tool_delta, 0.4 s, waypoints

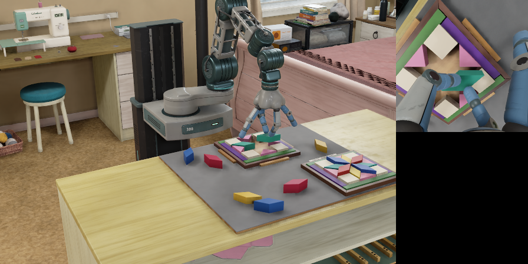R 233 740 1781, 0 100 0, 44 0 -90, 14, tips 0 -16 157, 111 0 148, 0 17 158, -111 0 148. Base. Camera 825, -1 38 92, 100 3 0

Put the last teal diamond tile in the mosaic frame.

R500500517500500500486t500504498i500500500m500494497r501500500 B500500500
